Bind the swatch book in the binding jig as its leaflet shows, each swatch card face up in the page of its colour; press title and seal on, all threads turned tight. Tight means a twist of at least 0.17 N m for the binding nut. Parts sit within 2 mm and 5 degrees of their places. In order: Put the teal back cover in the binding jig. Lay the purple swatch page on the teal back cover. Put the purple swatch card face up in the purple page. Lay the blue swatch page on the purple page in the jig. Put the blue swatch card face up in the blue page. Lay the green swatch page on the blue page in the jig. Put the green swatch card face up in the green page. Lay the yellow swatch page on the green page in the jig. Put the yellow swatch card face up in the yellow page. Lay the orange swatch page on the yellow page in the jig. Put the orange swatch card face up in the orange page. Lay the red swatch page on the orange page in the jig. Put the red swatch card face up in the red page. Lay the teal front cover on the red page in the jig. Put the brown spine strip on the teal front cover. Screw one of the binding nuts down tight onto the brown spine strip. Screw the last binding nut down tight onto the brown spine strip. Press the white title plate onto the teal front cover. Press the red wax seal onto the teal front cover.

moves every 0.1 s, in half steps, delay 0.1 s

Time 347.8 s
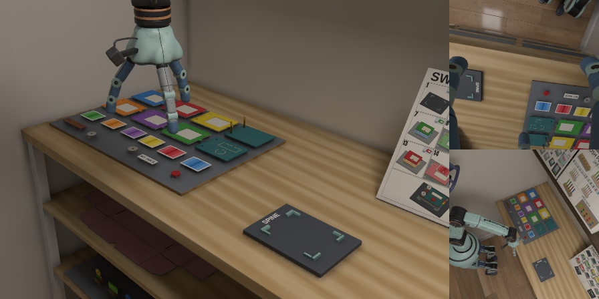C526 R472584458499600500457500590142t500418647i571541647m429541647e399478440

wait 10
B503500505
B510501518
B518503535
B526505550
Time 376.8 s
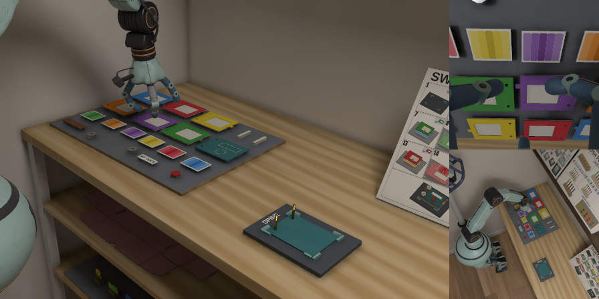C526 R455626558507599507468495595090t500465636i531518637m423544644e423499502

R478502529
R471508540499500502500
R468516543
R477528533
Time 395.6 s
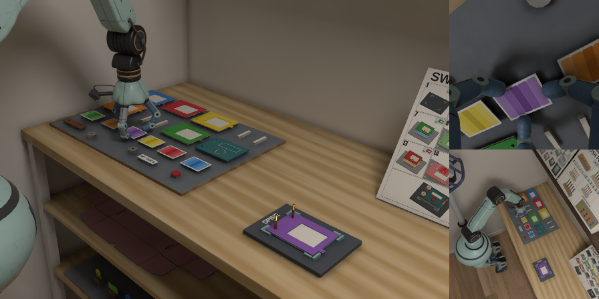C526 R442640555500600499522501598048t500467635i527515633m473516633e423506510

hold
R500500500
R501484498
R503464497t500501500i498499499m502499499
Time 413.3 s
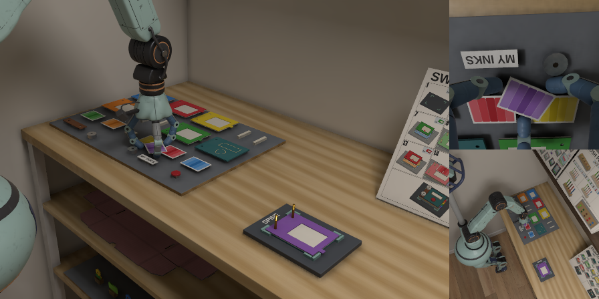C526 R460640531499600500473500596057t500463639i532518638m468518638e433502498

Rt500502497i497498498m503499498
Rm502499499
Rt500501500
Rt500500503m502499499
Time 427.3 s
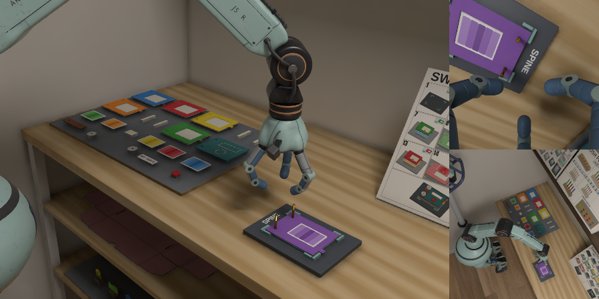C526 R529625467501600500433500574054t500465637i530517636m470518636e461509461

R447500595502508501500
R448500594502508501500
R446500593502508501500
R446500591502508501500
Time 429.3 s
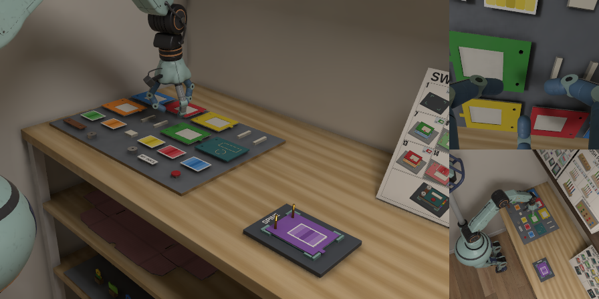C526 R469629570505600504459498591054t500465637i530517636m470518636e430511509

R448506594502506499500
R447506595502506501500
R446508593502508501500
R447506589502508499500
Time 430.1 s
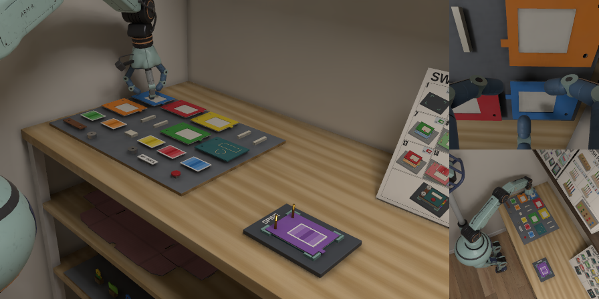C526 R446632608507600506469496595054t500465637i530517636m470518636e418534529

R488502522
hold
hold
hold
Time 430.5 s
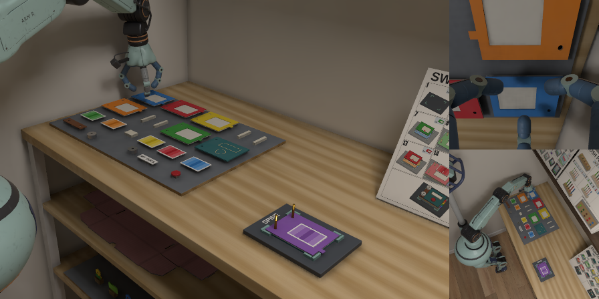C526 R442632614507600506470496595054t500465637i530517637m470518636e416540532

hold
Rm502498504
Rm492505504
hold
Rm487508503
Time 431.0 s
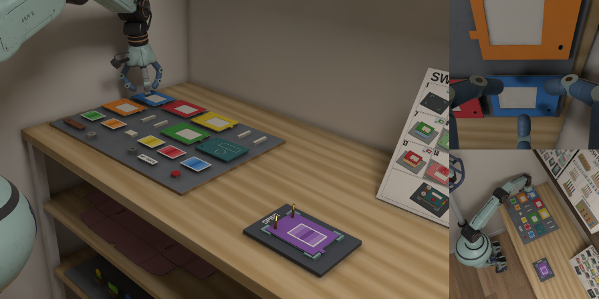C526 R442632614507600507470496595056t500465637i530517637m467519640e416539531

Rm490506502
Rm492504502
Rm493503502
Rm494503502
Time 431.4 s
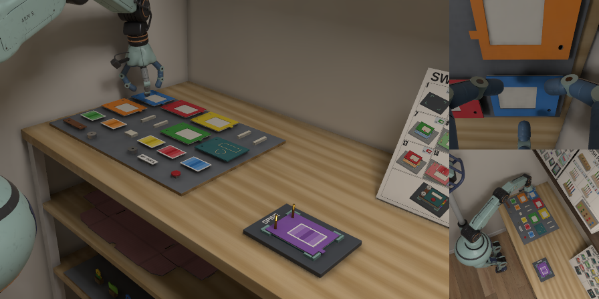C526 R442632614507600507470496595065t500465637i530517637m455526642e416539531

Rm495503502
Rm495503502
Rm495503502
Rm495503501
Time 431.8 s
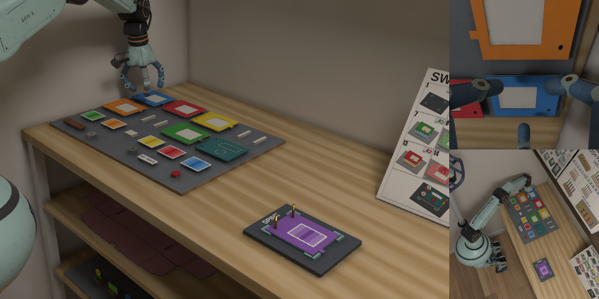C526 R442632614507600507470496595070t500465637i530517637m449529645e416539531

Rm494503501
Rm494504501
Rm494503501
Rm494504500
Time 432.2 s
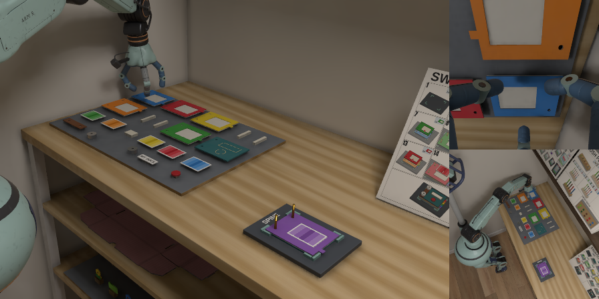C526 R442632614507600507470496595076t500465637i530517637m441534646e416539531

Rm494504500
Rm494504499
Rm494503499
Rm494503499
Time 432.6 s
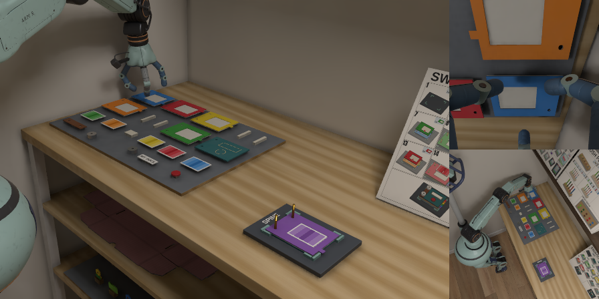C526 R442632614507600507470496595081t500465637i530517637m434538646e416539531

Rm495503499
Rm495503499
Rm495503499
Rm495503499
Rm496502499
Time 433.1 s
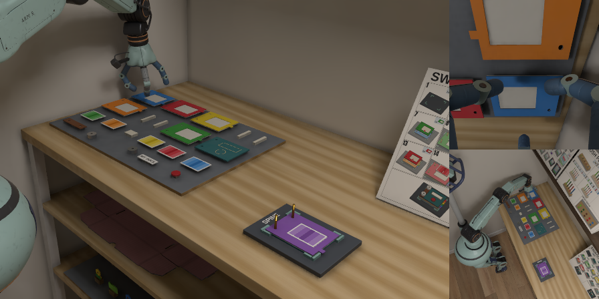C526 R442632614507600507470496595089t500465637i530517637m425543644e416539531

hold
R498502499
R496516499
R495532496502500501500
R495538496
R496532499
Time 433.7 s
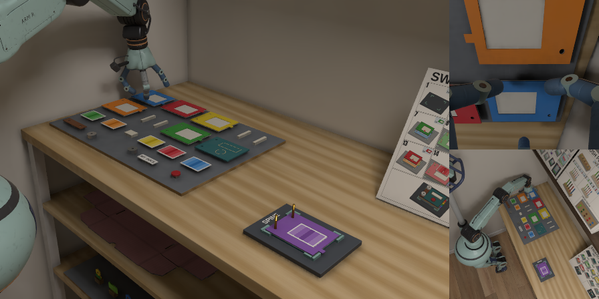C526 R442636614506600507470495595090t500465637i530517637m423544644e416540532

R498522499
R500512500
hold
R500502500
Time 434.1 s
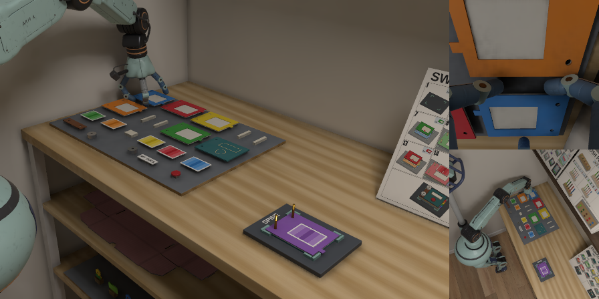C526 R441641613506600507470495595090t500465637i530517637m423544644e416543532

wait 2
Rm506497502
hold
Rm506497502
Rm506497502
Rm504498501
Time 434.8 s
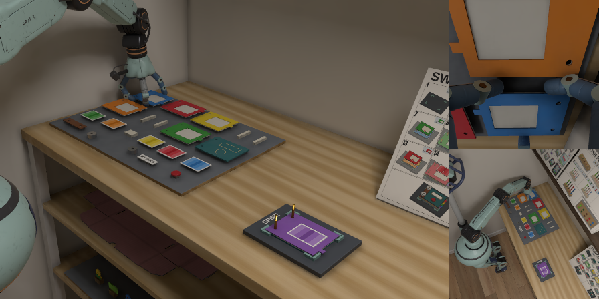C526 R441641613506600507470495595086t500465637i530517637m428541646e416543532

Rm506496501
Rm507496502
Rm509495502
Rm509494503
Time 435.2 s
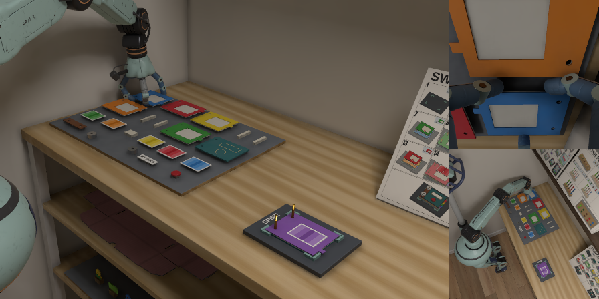C526 R441641613506600507470495595084t500465637i531517637m431540646e416543532

Rm510494503
Rm510493504
Rm510493505
hold
R500498500
R500494500499500502500
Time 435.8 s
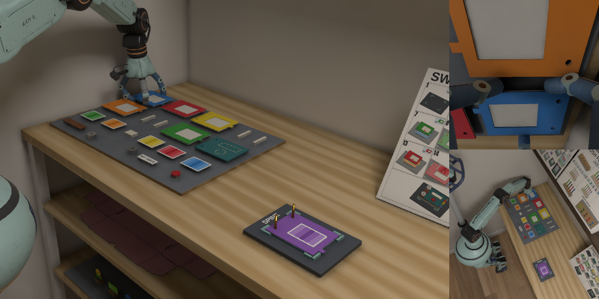C526 R441641613506600508470495595084t500464637i532516637m432539647e416543532

R500488500m500500499
R502480499m498501498
R505460491m496503496
R510444480
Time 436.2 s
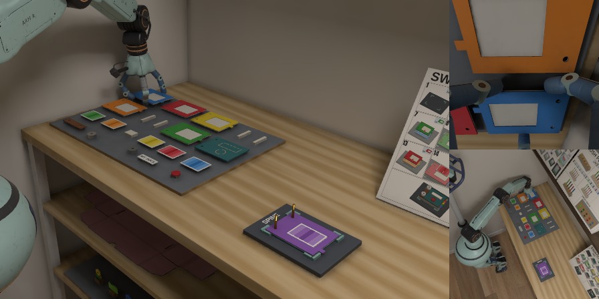C526 R441638613506600507470495595085t500464637i531517637m431540646e416541532

R522442456m501500498
R535454431500502500500m503498501
R546474413m503498502
R539492424
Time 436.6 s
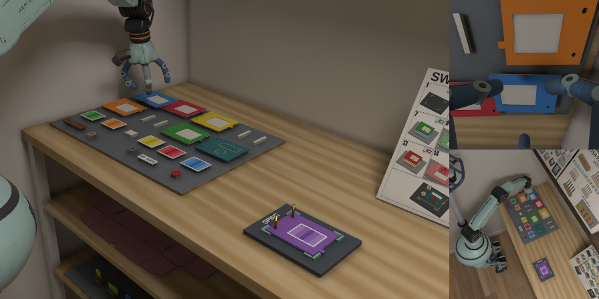C526 R446627604506599508471494595085t500464637i531518637m430541644e418525525

R519500462m501499502
R504500493
hold
R496500501
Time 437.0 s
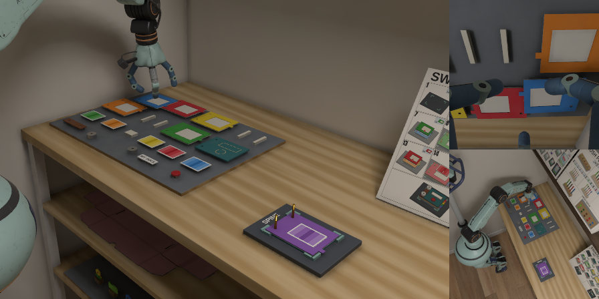C526 R451626594506600508471494596084t500464637i531518637m432539646e421518520

R486500507498500501500
R474500518495498503500
R464502527493498504500
R454504531492498506500
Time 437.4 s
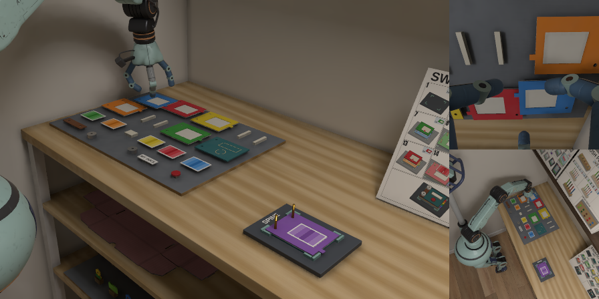C526 R449626596505600506471496595084t500464637i531518637m432539647e420520521

R454510533492498506500
R459520528492498506500
R475526516
R490526508
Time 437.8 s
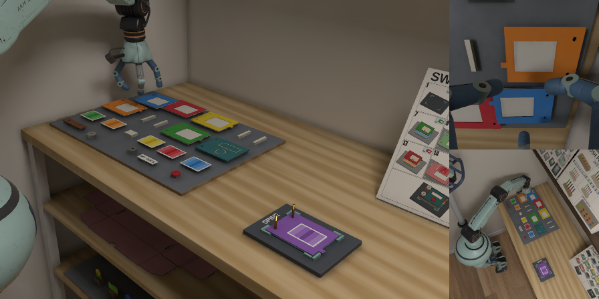C526 R439628602500600500469501595084t500464637i531518637m432539647e416528527

R498514501
hold
hold
R500500500
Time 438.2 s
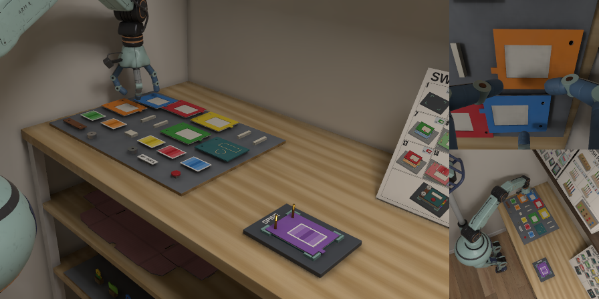C526 R437631603500600499469501595084t500464637i531518637m432539647e416530528

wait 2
R500510500
R500522500
R500522500
R500518500499500502500
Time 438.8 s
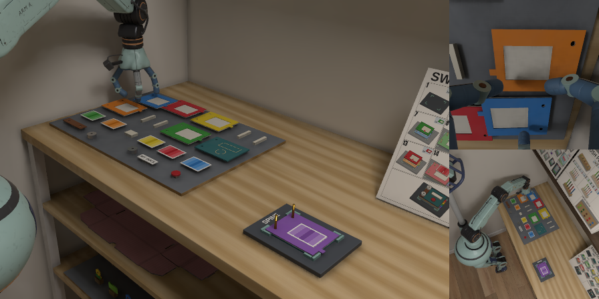C526 R437634603500600499469501595084t500464637i531518637m432539647e416532529

R500514500
R500510500
hold
hold
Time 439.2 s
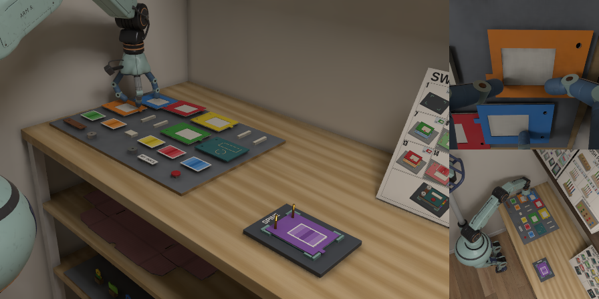C526 R437637603499600499469501595084t500464637i531518637m432539647e417534529

hold
hold
R500502500
hold
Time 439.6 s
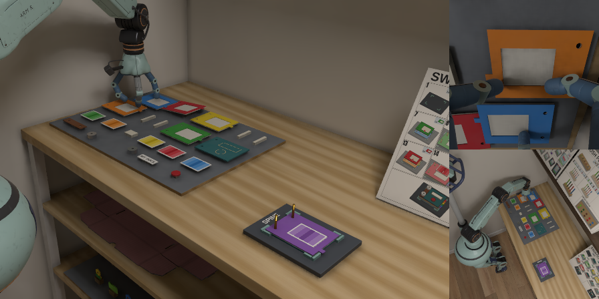C526 R437637603499600499469501595084t500464637i531518637m432539647e417534529

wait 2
R500502500
Rm501500500
hold
R500502500498500499500
hold
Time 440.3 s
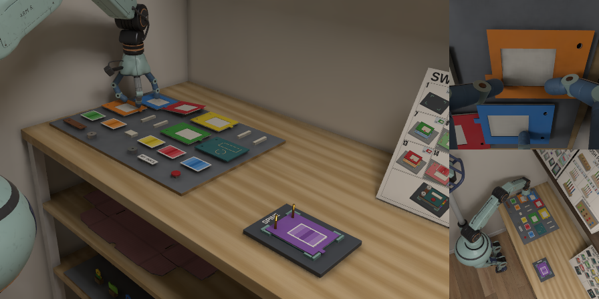C526 R437637603499600499469501595084t500464637i531518637m432539646e417534529

hold
R498502506m501499501
R499502512m502499501
R496502515
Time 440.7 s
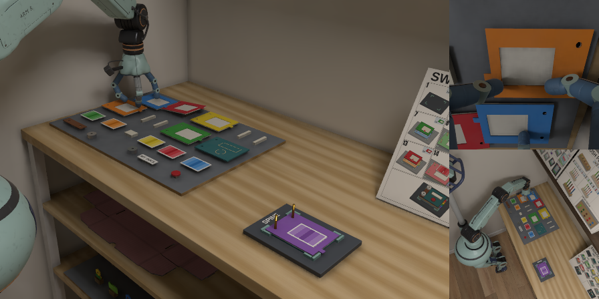C526 R437637604500600499469501595084t500464637i531518637m432539647e416535530

R496502515m502501501
R496502515m501503501
R496504515m501505500
R496504514m501505499
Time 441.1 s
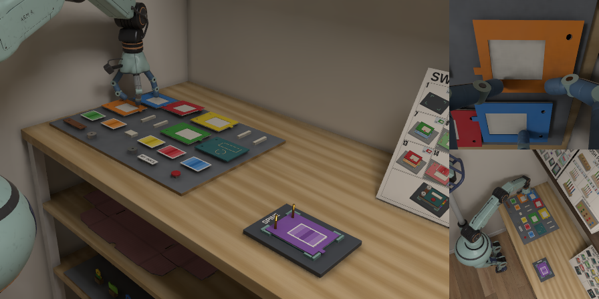C526 R436637607500600499469501595083t500464637i531518637m432538647e416538531

R496504514m501505499
R497502512m501503498
R498502508m500499499
R499502504m499496499
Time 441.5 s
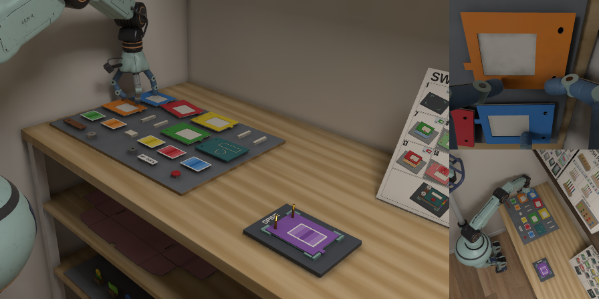C526 R436637610500600499469501595084t500464637i531518637m433542646e415542532

Rm499494500
Rm499493501
Rm499493503
R500500500m503493504
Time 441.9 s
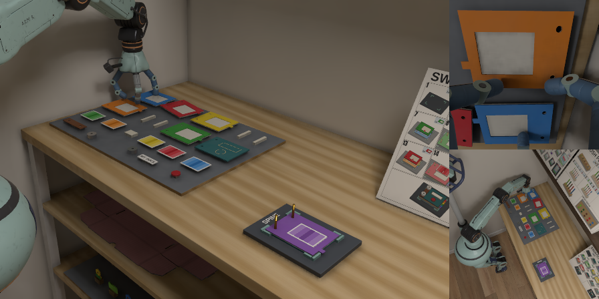C526 R435637610500600499469501595084t500464637i531518637m431537646e415543533

R500494500m506496504
R501486498m507500503
R501478498m507505501
R500476500m500506499
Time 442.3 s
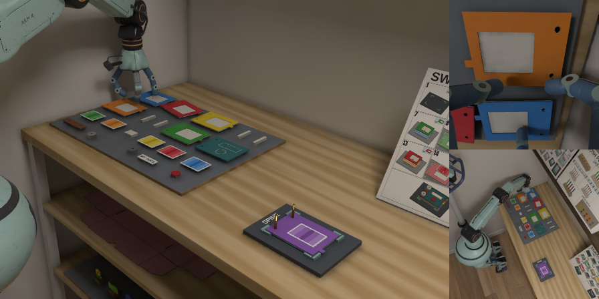C526 R436635610500600499469501595080t500464637i531518637m436535649e415541532

R499486502m497503498
Rm495501498
R500500500m496500498
hold
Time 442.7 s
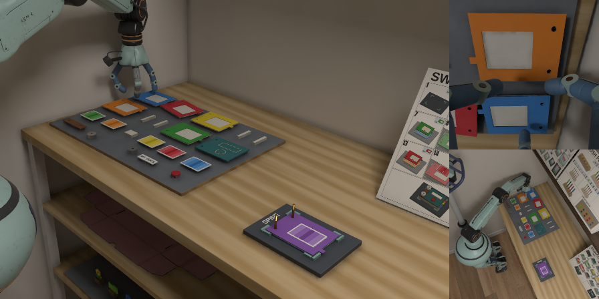C526 R435632610500600499469501595083t500464637i531518637m434539648e415540532

Rm491505497
Rm491505497
Rm492505497
hold
hold
